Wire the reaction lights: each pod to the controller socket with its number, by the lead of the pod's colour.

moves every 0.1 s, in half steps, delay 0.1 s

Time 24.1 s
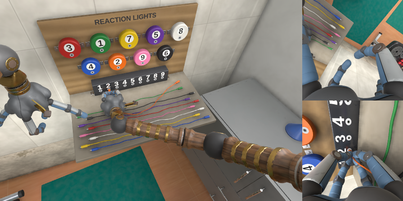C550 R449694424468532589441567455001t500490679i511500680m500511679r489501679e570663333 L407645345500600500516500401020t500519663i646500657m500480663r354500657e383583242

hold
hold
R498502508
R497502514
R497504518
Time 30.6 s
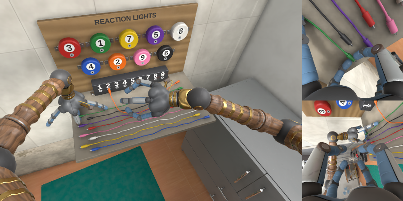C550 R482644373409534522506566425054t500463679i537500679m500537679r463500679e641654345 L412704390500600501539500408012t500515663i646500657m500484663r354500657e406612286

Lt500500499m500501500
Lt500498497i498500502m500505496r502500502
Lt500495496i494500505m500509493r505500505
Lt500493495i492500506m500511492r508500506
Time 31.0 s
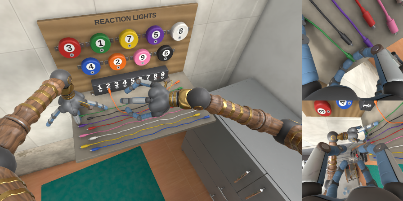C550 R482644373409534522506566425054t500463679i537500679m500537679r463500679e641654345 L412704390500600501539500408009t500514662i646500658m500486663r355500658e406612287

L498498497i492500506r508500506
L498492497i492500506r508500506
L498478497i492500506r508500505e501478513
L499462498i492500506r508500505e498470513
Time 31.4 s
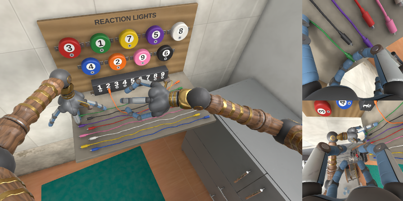C550 R482644373409534522506566425054t500463679i537500679m500537679r463500679e641654345 L412703390501600501539500408007t500513662i638500664m500487662r365500666e405612286

L502444496500504500500i492500505r508500505e495464512
L510432494499506498500i492500505r508500505e494462506
L526422489500514496500i492500505r508500505e492462502
L542422484498522492500i492500504r509500504e494458506
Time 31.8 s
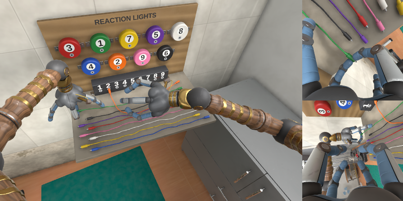C550 R482644373409534522506566425054t500463679i537500679m500537679r463500679e641654345 L413689389501600500536500407007t500513662i628500670m500487662r375500672e403605285

L553420480498528489500i492500504r508500504
L562420479498532489500i493500504r506500503
L563420477500534488500
L563422477500534488500i496500503e501466509
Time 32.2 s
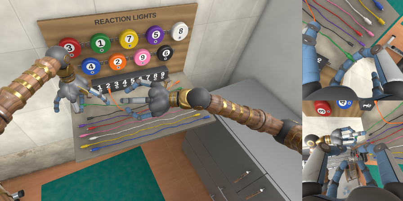C550 R482644373409534522506566425054t500463679i537500679m500537679r463500679e641654345 L426671385507600499514498401007t500513662i619500675m500487662r384500677e399598282

L562434479500534488500e506468518
L562450484500534488500e511480522
L558490489500532488500e516502527
L549520496502526487500e519518528
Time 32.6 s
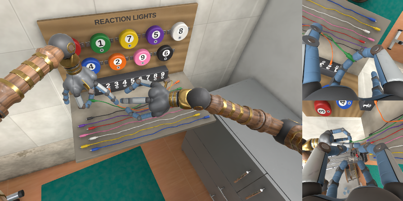C550 R482644373409534522506566425054t500463679i537500679m500537679r463500679e641654345 L440658381514599497489499401007t500513662i616500677m500487662r385500677e398593281

L532530499501518490500
L513522499500510496500
L505510497
hold
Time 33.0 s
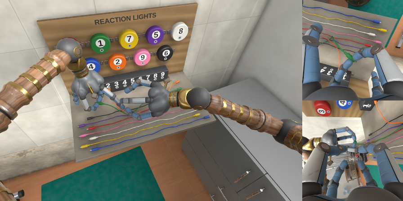C550 R482644373409534522506566425054t500463679i537500679m500537679r463500679e641654345 L446663382519598495477500403007t500513662i616500677m500487662r385500677e400597283

hold
hold
R481506500502498499500 L496502498502500499500
R462514506t500503500i497500500m500498500r503500500
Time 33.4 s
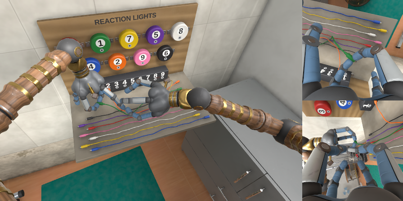C550 R482644373409534522507566425054t500463679i537500679m500537679r463500679e641654345 L447663381519598496477500403007t500513662i616500677m500487662r385500677e400597283

R438522513500496500500t500509500i491500500m500492500r508500500
R421528517500496500500t500512500i488500500m500488500r512500500 L499502498
R419530516502496499500t500510500i489500500m500489500r511500500
R427532513t500503499i494500498m500495498r506500498e457496514
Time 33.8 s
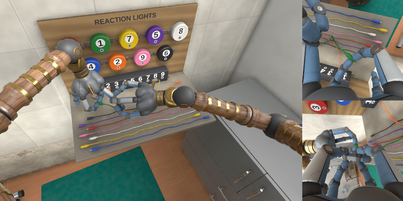C550 R470649376408535520509566426040t500471679i530500679m500531679r469500679e631652350 L446663382519598496477501403007t500513662i616500677m500487662r385500677e400597283

R443534510501498502500t500502500i498500500m500498500r502500500e472506503
R461536505t500502499i498500499m500498499r502500499e488510495
R476532503t500505498i494500498m500494498r506500498
R484528500t500499500i500500501m500501500r499500500
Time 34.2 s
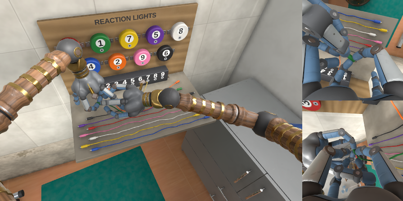C550 R457657379408534518511567426028t500476678i524500678m500524678r476500678e621652352 L447664382519598496477501403007t500513662i616500678m500487662r385500677e400597283

R490520499t500501500i497500499m500498499r503500499
R493512497t500499501i502500501m500501501r499500501
Rt500501500i498500499m500498500r502500500
Rt500504498i493500497m500494498r506500498
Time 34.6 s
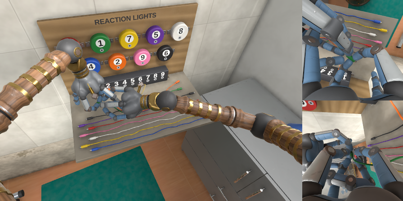C550 R455660380408534518510567426026t500477678i522500678m500523678r478500678e619654351 L447664382519598496477501403007t500513662i616500678m500487662r385500677e400597283

Rt500502501i499500501m500498501r502500501
Rt500503501i498500501m500498501r502500501
Rt500502501i499500502m500499502r501500502
Rt500505501i496500501m500496501r504500501
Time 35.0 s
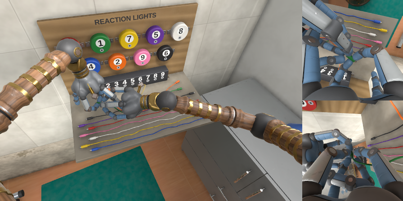C550 R455660380408534518510567426020t500480679i519500678m500520678r481500678e619654351 L447663382519598496477501403007t500513662i616500678m500487662r385500677e400597283

Rt500505500i496500500m500496500r505500500
Rt500505500i495500500m500495500r506500500
Rt500506500i494500500m500494500r506500500
Rt500505500i495500500m500495500r506500500
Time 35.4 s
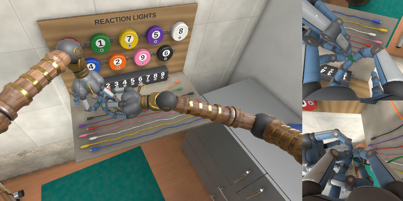C550 R455660380408534518510567426009t500486679i514500679m500515679r486500679e619654351 L447664382519598496477501403007t500513662i616500678m500487662r385500677e400597283

Rt500502499i494500499m500494499r506500499
Rt500500499i493500499m500493499r502500499
Rt500502499i497500499m500498499r504500498
Rt500506498i493500496m500494496r508500496
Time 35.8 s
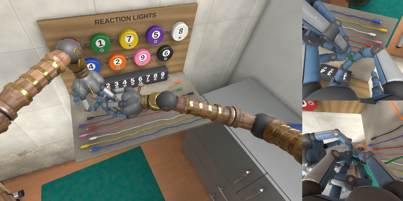C550 R455660380408534518510567426004t500488679i511500680m500512680r488500680e619654351 L447664382519598496477501403007t500513662i616500678m500487661r385500677e400597283

Rt500509496i490500493m500491494r512500493
Ri490500494
hold
R496502498
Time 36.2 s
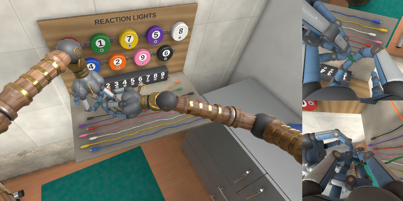C550 R455660380408534518510567426002t500490679i510500679m500511679r489500680e619654351 L447664382519598496477501403007t500513662i616500678m500487661r385500677e400597283

hold
R495502496
hold
R496502498
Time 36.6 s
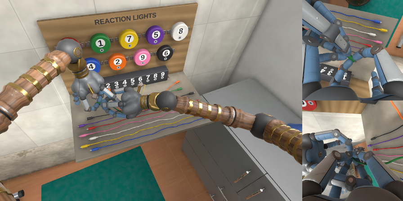C550 R455660380408534518510567426002t500490679i510500679m500511679r489500680e619654351 L446664382519598496477501403007t500513662i616500678m500487661r385500677e400597283

Rt500508496i489500494m500489494r513500493
Rt500509495i487500493m500488493r515500492
Ri487500492m500487492
Lt500495497m501508495
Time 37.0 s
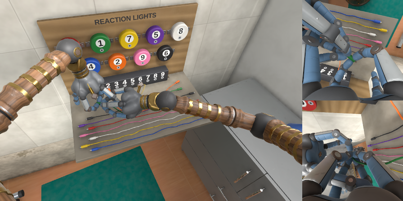C550 R455660380408534518510567426002t500490679i510500679m500511679r489501680e619654351 L446664382519598496477501403007t500513662i616500678m500487661r385500677e400597283

Lt500498499m500503498
Lt500501500m500499500
Lt500501499
Lt500502499m500498499
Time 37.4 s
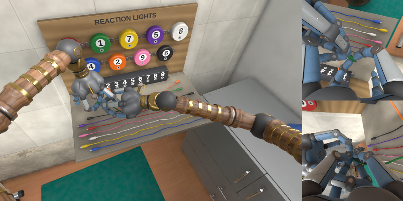C550 R455660380408534518510567426002t500490679i510500679m500511679r489501680e619654351 L447664382519598496477501403009t500515662i616500678m499486662r385500677e400597283

Rt500507497i491500495m500491495r511499494 Lt500503500m500497500
Lt500503500m500496500
Lt500503501i514500493r486500493
Ri490500495m500490495r512499494 Li517500490m500497501r480500489
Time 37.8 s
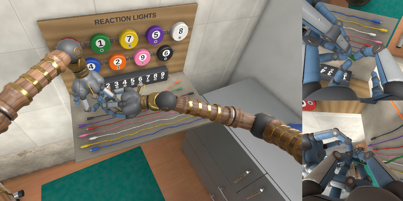C550 R455661380408534518510567426002t500490679i510500679m500511679r489501680e619654351 L447663382519598496477501403015t500517662i616500678m499484662r385500677e400597283

L490498499i516500490r477500485
L479490501i516500488r484500489
L465476504t500501500i514500489r489500491
L451460508i510500492r494500495
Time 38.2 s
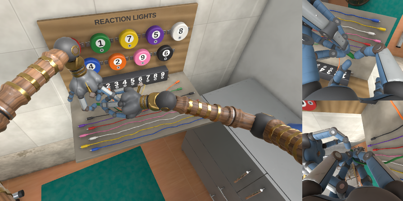C550 R455660380408534518510567426002t500490680i510500680m500512680r489501680e619654351 L444662382519598496477501403019t500519663i638500664m499481662r359500662e399597283

L441442507r498500498e504456514
L440432501499498503500r495500496e502446511
R496506498501506497500 L442444476500494504500i501500499e491458493
R494514501499514494500 L447464450499490505500e481474467
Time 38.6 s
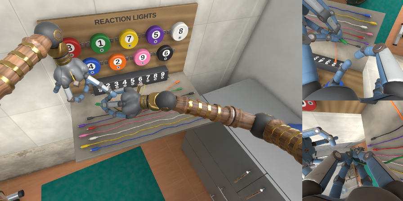C550 R455661380408534519510567426002t500490680i510500680m500512680r489501680e619654351 L432649383518598496478500402020t500520663i645500658m499481662r356500659e398589282

R487522505498522492500t500508496i489500494m500489494r513499493 L446482425499486505500r499500499e471484443
R484528512497530490500t500507496r512499493 L448494408500484507500e467490429
R485534514498534492500t500508495i488500493m500488493r514499492 L449502402498484508500e469492425
R486536515499538494500t500509495i487500493m500487493r515499492 L452502403498484508500e473486423
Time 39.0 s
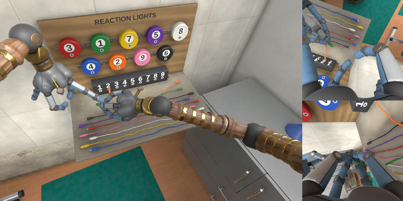C550 R452666383415540533501564424002t500490680i510500680m500512680r489501680e611662344 L420645367513599498489500401020t500520663i646500658m499481662r354500658e390586267

R487538517500540496500t500510494i486500492m500486492r516499491 L453502405498484508500
R486536515502540499500 L450500404498482508500
R486538515505538501500 L450502404500482507500
R485540514507538503500e481520465 L450502404500484507500e489486418
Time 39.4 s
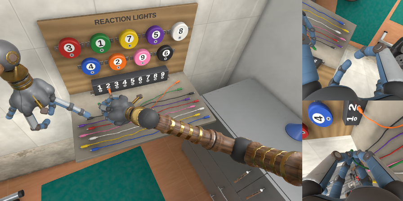C550 R450674387428542555481564426001t500490679i510500680m500511679r489501680e599672332 L409645346507600499502499400020t500520663i646500658m499481662r354500658e384585246

R484540516508538505500e459520450 L450502404500484507500e492482421
R483538519509538507500e452522447 L454502411500484507500e498484427
R481542523508536505500 L463502429499488505500
R478540541508534505500 L474502453499492503500
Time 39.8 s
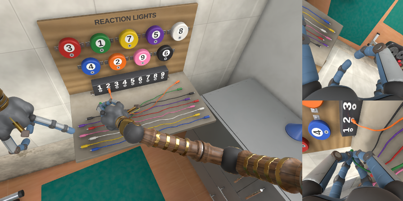C550 R448682392444537574460566437001t500490679i510500680m500511679r489501680e587675323 L399645326501600500514500401020t500520663i646500658m499481662r354500658e382584224

R472540559505534504500 L487502478498496501500
R469540570501532502500
R469532570501526502500
R472524563503520501500
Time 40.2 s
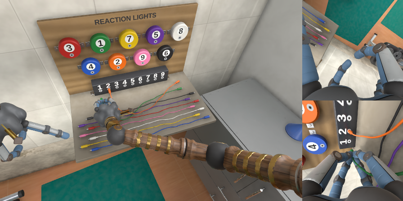C550 R443690406462533586445567450001t500490679i510500680m500511679r489501680e572669325 L396645323500600500517500401020t500520663i646500658m499481662r354500658e382584218

R481512546502512499500
R488504530
R493502516t500508495i488500493m500488493r514499492
Rt500507496i489500494m500489494r512499493
